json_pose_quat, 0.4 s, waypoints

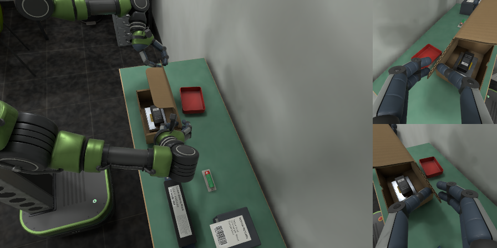R 589 -153 173, 51 66 -55, 85 -50 17, 11, tips 0 -16 145, 12 12 147, -12 13 147. L 589 136 173, 50 -66 -55, -85 -50 -17, 11, tips 0 13 145, 12 -15 146, -12 -16 146. Base. Camera 427 -537 876, 22 47 -86, 96 -27 10
{"right": {"position": [0.589, -0.153, 0.173], "rotation": [0.164, -0.744, -0.472, -0.444], "gripper": 0.011, "thumb": [0.000, -0.016, 0.145], "index": [0.012, 0.012, 0.147], "middle": [-0.012, 0.013, 0.147]}, "left": {"position": [0.589, 0.136, 0.173], "rotation": [0.166, 0.745, -0.470, 0.444], "gripper": 0.011, "thumb": [0.000, 0.013, 0.145], "index": [0.012, -0.015, 0.146], "middle": [-0.012, -0.016, 0.146]}, "base": [0.000, 0.000, 0.000]}

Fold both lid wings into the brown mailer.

{"right": {"position": [0.585, -0.151, 0.174], "rotation": [0.170, -0.750, -0.469, -0.435], "gripper": 0.000, "thumb": [0.000, -0.008, 0.144], "index": [0.012, 0.004, 0.146], "middle": [-0.012, 0.008, 0.146]}, "left": {"position": [0.585, 0.133, 0.173], "rotation": [0.171, 0.750, -0.468, 0.434], "gripper": 0.007, "thumb": [0.000, 0.012, 0.146], "index": [0.012, -0.008, 0.146], "middle": [-0.012, -0.016, 0.147]}}
